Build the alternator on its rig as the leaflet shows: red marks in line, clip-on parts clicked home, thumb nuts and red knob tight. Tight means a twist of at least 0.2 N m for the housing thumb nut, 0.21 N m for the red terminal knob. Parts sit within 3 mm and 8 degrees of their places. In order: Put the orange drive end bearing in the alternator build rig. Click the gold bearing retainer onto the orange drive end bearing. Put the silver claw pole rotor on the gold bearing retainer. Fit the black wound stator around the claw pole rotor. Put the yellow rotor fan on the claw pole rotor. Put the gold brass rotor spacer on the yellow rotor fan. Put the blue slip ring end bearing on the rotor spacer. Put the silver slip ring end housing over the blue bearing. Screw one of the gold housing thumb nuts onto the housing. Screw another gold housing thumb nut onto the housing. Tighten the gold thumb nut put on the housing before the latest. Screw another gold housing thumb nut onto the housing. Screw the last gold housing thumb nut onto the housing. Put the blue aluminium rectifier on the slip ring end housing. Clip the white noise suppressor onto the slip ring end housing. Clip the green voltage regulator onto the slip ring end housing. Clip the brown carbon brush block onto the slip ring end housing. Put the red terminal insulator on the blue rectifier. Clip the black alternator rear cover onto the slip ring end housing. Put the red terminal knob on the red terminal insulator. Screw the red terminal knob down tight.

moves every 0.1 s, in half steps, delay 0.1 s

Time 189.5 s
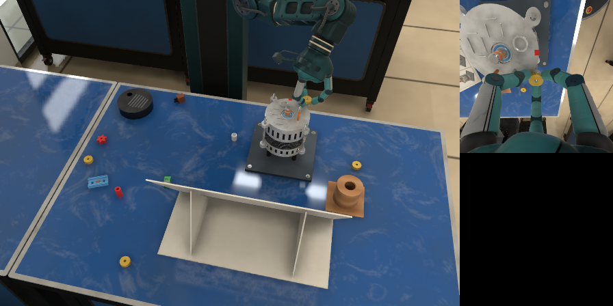C552 R551705456500600499571501571021t500480651i516509652m484509652e514663510

R498498499501498498500t500501499i498499499m502499499
R498500499501490498500t500500499i501500500m500500499
R498500499501452498500t500499500m499500500
R499500502500410500500
R499500502500390500500
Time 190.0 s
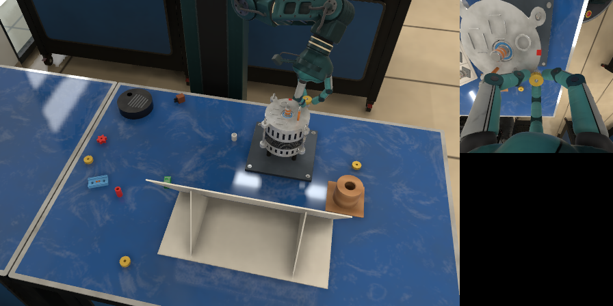C552 R551705456500600500560500580024t500479651i518510652m483510652e513664511

R497500501500386500500t500500501i501500500m499500500
R498500499498386499500t500503501
R500500500498394499500t500499500i499500500m502499499
R500500500499432497500t500502498i495497498m506496497
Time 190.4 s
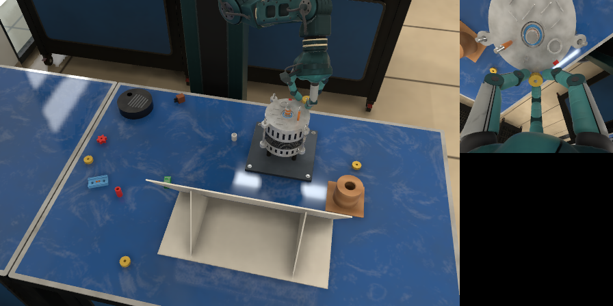C552 R550705456499600500483500598025t500479652i518510652m482511652e504671516

R500500500501482498500t500506497i491495496m510494496
R500500500500544500500t500506498
R500500500500590500500t500504499i494497498m507496497
R500498500500610500500m507496497
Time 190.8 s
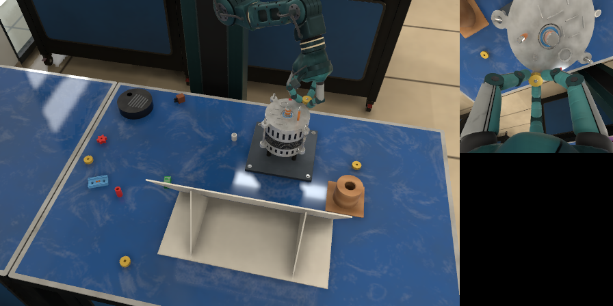C552 R550705456500600500466500594021t500480651i516509651m484509652e502672516

R500500500500614500500t500505498i493496497m508495496
R501500498500614500500t500506497i492496496m510494495
R501498498499606502500t500505498i494496497m508495496
R498498499499568502500t500501500i498499499m503498499
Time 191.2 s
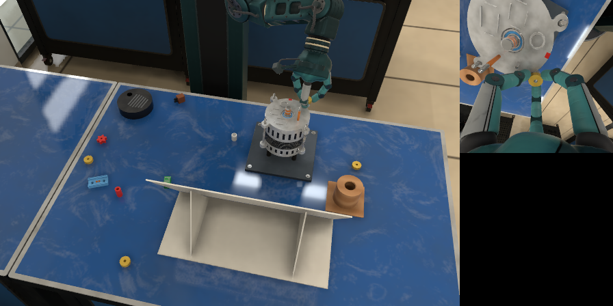C552 R550705456501600500536499593021t500480652i515509652m484509652e511666513

R498498499500518500500t500499500i501500500m499500500
R498500499500458500500t500498500i501501500m499501500
R500500500502410501500
R499500502500388500500
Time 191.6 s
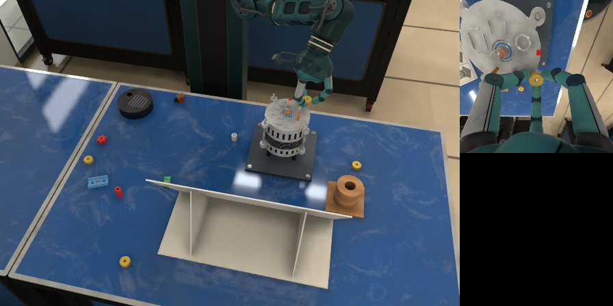C552 R551705456500600500566500575024t500479652i517510652m483510652e513665512

R498500499500386500500t500501501i499499501m502499501
R498500499498386499500t500503501i497499501m503498501
R500500500499394497500t500504500m499500500
R500500500499434497500t500501499i498499499m503498498
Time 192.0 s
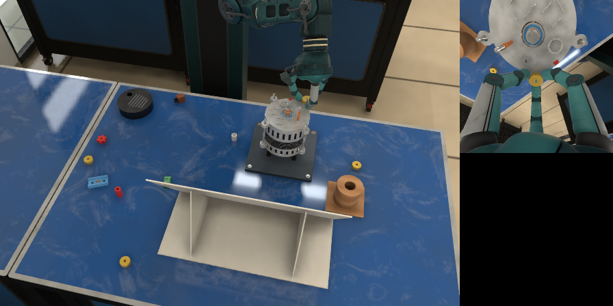C552 R550705456499600500482500598024t500479653i517510653m483510653e504671516

R500500500501482498500t500504498i494497497m508496496
R500500500500542500500t500507497i491495495m512493495
R500500500500588500500t500505498i493496496m509495496
R500500500500610500500t500505498m509495496
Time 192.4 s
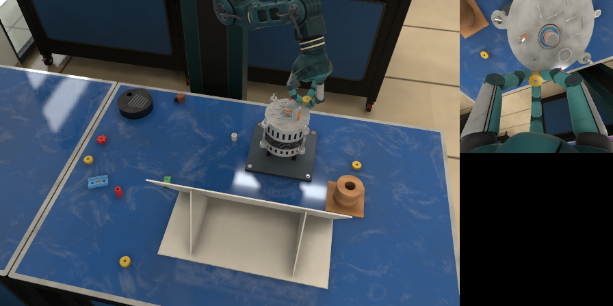C552 R550705456500600500459500591022t500480652i516509652m483510653e502672516

R501500498500614500500t500506497i492496496m510494495
R501500498500616500500t500507497i491495496
R501498498499608502500t500506498i493496497m508495496
R500498500499568502500t500502500i498499499m503498499
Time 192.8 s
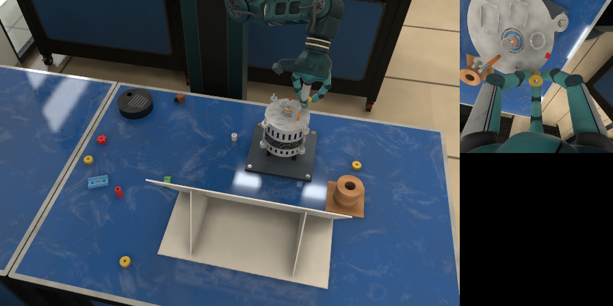C552 R550705456501600500536499593021t500480652i515509652m484509652e511666513

R498498499500516500500t500499500i501500500m499500500
R498498499500456500500t500498500m499501500
R500500500502410501500t500498500i501501500m498501500
R499500502500390500500t500498500
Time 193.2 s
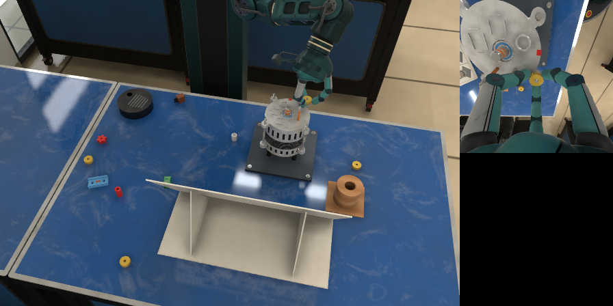C552 R551705456500600500560500580024t500479652i517510653m482510653e513665512

R498500499500386500500t500503500m503498500
R500500500500386500500t500502500i498499499m503498499
R500500500499394497500t500505498i493496497m507496497
R498500499499432497500t500507497i489494495m510494495
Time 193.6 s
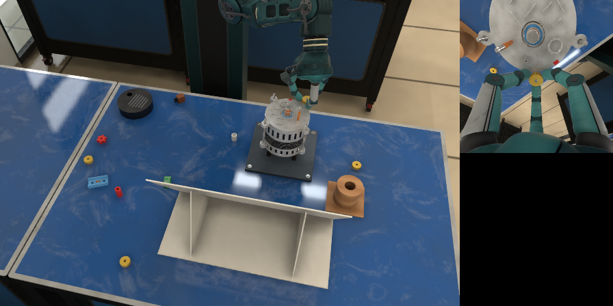C552 R550705456499600500483499598024t500479652i517510652m483510653e504671516

R498500499499482497500t500507497i489494495m510494495
R500500500500544500500
R500500500500590500500
R500500500500610500500i491495496m510494495
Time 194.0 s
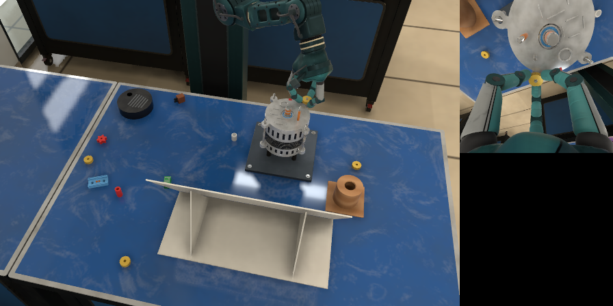C552 R550705456500600500459500591021t500481652i515509652m484509652e502672516

R500500500500614500500
R500500500500614500500
R500498500499606502500
R498498499499568502500
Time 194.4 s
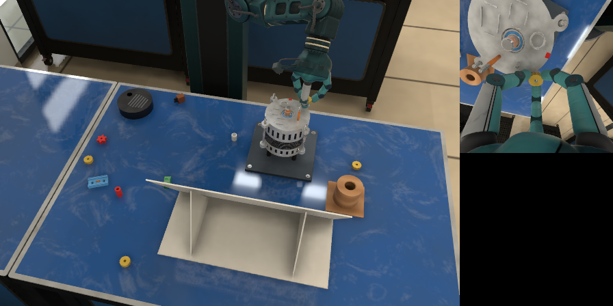C552 R550705456501600500546500589021t500481652i515509652m484509652e511666513

hold
R498498499502504501500
hold
hold
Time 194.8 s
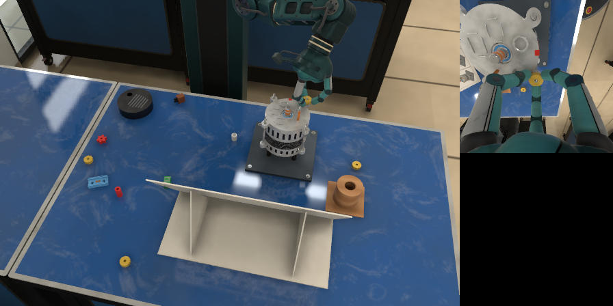C552 R551705456500600499570500571021t500481652i516509652m484509652e514663510

Rt500505498i493496497m507495497
R498500499498490499500t500502499i498498499m502498499
R500500500499452497500t500499500i501500500m499500500
R499500502501410498500t500498500m499501500
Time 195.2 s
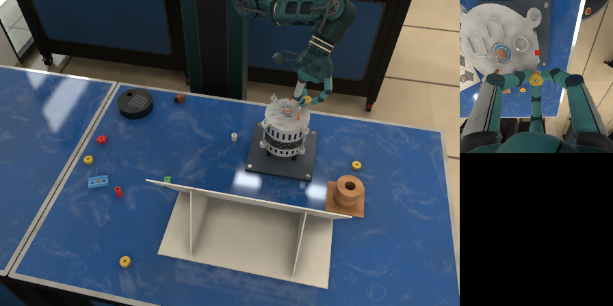C552 R551705456500600500569500573021t500481652i516509652m484509652e514663510

R497500501500390500500t500498500i501501500m498501500
R498500499500386500500t500501500i498499499m502499499
R500500500500386500500t500504499i494497498m507496497
R500500500498394499500t500508497i490494495m511494495
